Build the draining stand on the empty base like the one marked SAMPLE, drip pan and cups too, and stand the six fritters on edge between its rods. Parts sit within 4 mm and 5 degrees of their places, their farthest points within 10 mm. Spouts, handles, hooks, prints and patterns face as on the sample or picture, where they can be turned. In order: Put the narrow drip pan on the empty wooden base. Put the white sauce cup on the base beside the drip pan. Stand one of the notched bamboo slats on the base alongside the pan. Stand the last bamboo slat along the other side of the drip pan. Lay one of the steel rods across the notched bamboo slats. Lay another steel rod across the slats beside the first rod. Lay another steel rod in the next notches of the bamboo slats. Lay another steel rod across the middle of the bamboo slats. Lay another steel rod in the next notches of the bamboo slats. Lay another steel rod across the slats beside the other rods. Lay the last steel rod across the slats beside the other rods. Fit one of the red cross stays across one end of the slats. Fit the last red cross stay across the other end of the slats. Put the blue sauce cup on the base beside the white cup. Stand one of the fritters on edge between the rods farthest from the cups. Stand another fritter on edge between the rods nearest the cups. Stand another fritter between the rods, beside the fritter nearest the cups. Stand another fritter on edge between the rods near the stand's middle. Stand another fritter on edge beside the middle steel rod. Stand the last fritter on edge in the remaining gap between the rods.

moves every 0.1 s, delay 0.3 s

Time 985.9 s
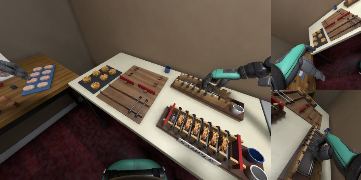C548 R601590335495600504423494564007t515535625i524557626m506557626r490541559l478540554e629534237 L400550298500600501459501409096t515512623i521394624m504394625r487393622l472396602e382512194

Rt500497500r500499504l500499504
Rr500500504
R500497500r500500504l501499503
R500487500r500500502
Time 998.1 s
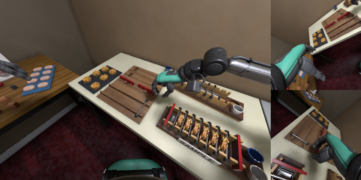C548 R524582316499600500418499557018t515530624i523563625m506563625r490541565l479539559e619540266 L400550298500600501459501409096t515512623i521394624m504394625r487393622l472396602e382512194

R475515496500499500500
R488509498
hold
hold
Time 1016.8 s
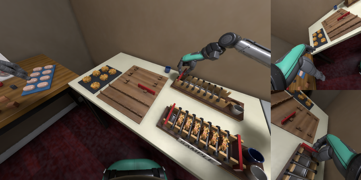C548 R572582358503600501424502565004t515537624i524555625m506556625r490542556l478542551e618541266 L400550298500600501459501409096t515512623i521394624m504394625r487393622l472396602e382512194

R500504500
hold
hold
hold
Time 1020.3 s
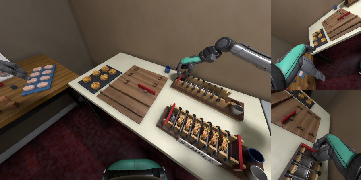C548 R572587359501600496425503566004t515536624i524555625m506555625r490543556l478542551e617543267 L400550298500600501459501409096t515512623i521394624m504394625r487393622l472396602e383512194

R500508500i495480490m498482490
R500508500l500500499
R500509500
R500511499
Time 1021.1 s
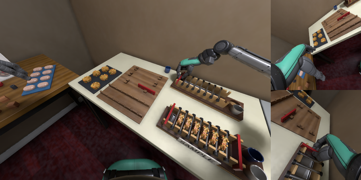C547 R572590359500600497425502566002t514538624i523554625m505555625r490543556l478542551e617544268 L400550298500600501459501409096t515512623i521394624m504394625r487393622l472396602e383512194

R500504499t504528487i497485494m500486493
R499503500t501510497i499495498m500495498
R499502499t500499500i499500500m499500500
R499501499t499499500i499501500m498501500
R500501499500499500500t500499500i500502500m499502500
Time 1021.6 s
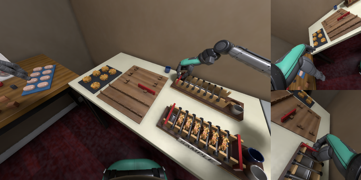C548 R572589359501600497425502566002t515538624i524554625m507555625r490543556l478542551e617544267 L400550298500600501459501409096t515512623i521394624m504394625r487393622l472396602e383512194

Rt500499500i500502500m500502500
R500499500t500497499i500504499m500504499
Rt500497499
Rt500498500i500503500m500502500r500499502l500499501
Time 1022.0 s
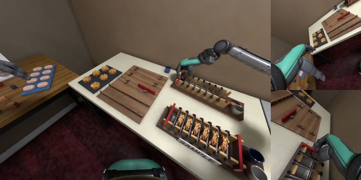C548 R572590359501600496425503566007t514535624i524556625m505557625r490543556l478541551e617544267 L400550298500600501459501409096t515512623i521394624m504394625r487393622l472396602e383512193

Rt501499501i500502501m501501501r500500504l500499503
Rm501501501r500499503l501498506
Ri500501500r500499506
R500493499l500500502
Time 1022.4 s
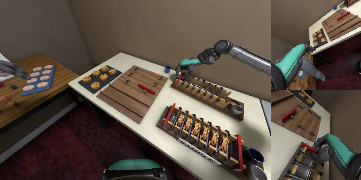C548 R572589359501600497425503566013t514532624i523560625m505560625r490542557l478541551e617544267 L400550298500600501459501409096t515512623i521394624m504394625r487393622l472396602e383512194

R499482499m500501500r500499505l500500502
R495474498500496500500t500496500i500504500m500504500r500499503e499490504
R488476496500490500500m500504500r500500502
R482484494500484500500r500500501l501500502
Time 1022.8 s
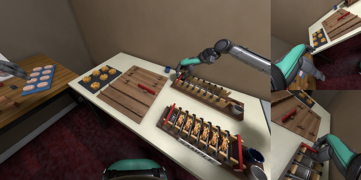C548 R572587359501600497425503566015t515532624i523561625m506561625r490541564l478540556e617543267 L400550298500600501459501409096t515512623i521394624m504394625r487393622l472396602e382512193

R477492493500480500500
R476497493500479500500
R476500493500479500500
R476501493500479500500
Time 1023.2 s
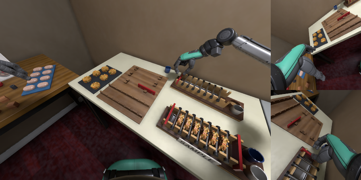C548 R567580357501600497415502553022t515528624i523565625m506565625r490540566l479539558e616541270 L400550298500600501459501409096t515512623i521394624m504394625r487393622l472396602e383512194

R476502492500479500500
R476502492500479501500
R476502492500479501500
R475502492500479500500
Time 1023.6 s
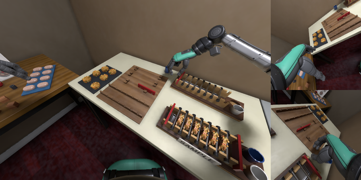C548 R556580354502600498403502523022t515528624i523565625m506565625r490540566l479539559e610542276 L400550298500600501459501409096t515512623i521394624m504394625r487393622l472396602e382512194

R476503493500479500500e484500514
R476504493500479500500
R476504493500479500500
R475505492500479500500
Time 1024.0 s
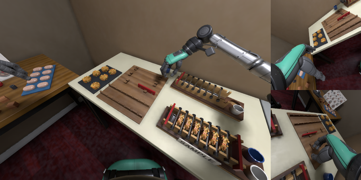C548 R546581351502600499400502494022t515528624i523565625m506565625r490540566l479539559e604544282 L400550298500600501459501409096t515512623i521394624m504394625r487393622l472396602e382512194

R476505492500479501500
R476506492500479501500
R476506492500479500500
R476507493500479500500
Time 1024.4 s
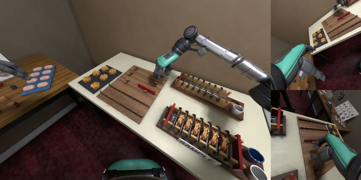C548 R538582348502600499405501469022t515528624i523565625m506565625r490540566l479539559e598544287 L400550298500600501459501409096t515512623i521394624m504394625r487393622l472396602e382512194

R476506493500479500500
R476507493500479500500
R476507492500479500500e474497511
R479508493500482500500
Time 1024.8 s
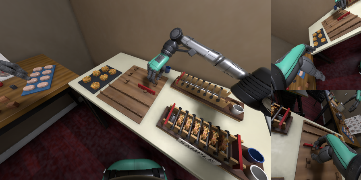C548 R527585345501600500420500439022t515528624i523565625m506565625r490540566l479539559e586546293 L400550298500600501459501409096t515512623i521394624m504394625r487393622l472396602e383512194

R485510495500487500500
R492509497500493500500
R497506499
hold
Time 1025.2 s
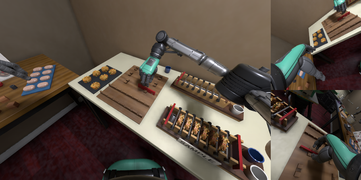C548 R519589342501600500438500422022t515528624i523565625m506565625r490540566l479539559e577545297 L400550298500600501459501409096t515512623i521394624m504394625r487393622l472396602e383512194

hold
hold
R501507500500500501500
R501514500
R501518500
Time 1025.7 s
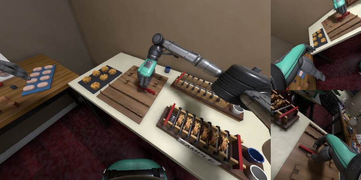C548 R518590342501600500440500420022t515528624i523565625m506565625r490540566l479539559e576546297 L400550298500600501459501409096t515512623i521394624m504394625r487393622l472396602e382512194

R500516500500499500500
R499510500
hold
hold
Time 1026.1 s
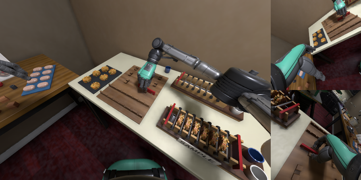C548 R518596342500600500440500420022t515528624i523565625m506565625r490540566l479539559e576548297 L400550298500600501459501409096t515512623i521394624m504394625r487393622l472396602e382512193

hold
Rt500506500i500496500m500495500
hold
Rt500506500i500496500m500495500
Rt500505500i500495500m500495500
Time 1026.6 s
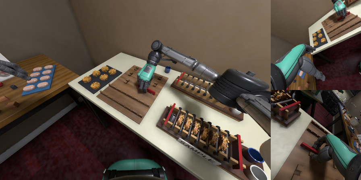C548 R518597342500600500440500420021t515529624i523564625m506564625r490540566l479539559e576549297 L400550298500600501459501409096t515512623i521394624m504394625r487393622l472396602e382512194

Rt500504500m500495500
Rt500505500i500495500m500495500
Rt500503500i500495500m500499500
Rt500500499i500497500
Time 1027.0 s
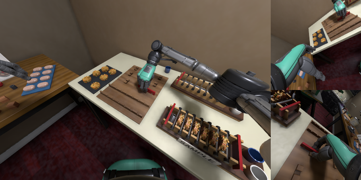C548 R518597342500600500440500420009t515535625i523559625m506558626r490540566l479539559e576549297 L400550298500600501459501409096t515512623i521394624m504394625r487393622l472396602e383512194

Rt501505498i500499499m500497498
Rt501510496i499498498m500494497r500500497l500500498
Rt502512496i499497498
Rt501511497r500500497l501500497
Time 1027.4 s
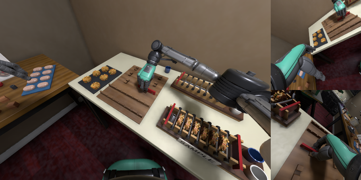C548 R518597342500600500440500420006t515536624i524556626m506557626r490540566l479539559e576549297 L400550298500600501459501409096t515512623i521394624m504394625r487393622l472396602e383512194

Ri499495499r500500497
Rm499494498r500500497l501501498
Rr500500497l500500498
hold
